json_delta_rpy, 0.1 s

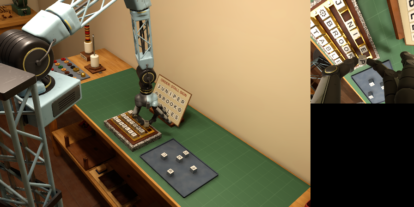R 597 -170 104, 2 -3 -100, 58 -81 4, 20, tips 0 -23 176, 30 111 167, 0 21 178, -30 115 165. Camera -579 -743 1094, 76 34 -56, 44 -90 5

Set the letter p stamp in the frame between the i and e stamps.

{"arm": {"position": {"x": 8.2, "y": 9.7, "z": -1.1}, "rotation": {"roll": -0.2, "pitch": 0.0, "yaw": 7.6}, "grip": 0.04}}
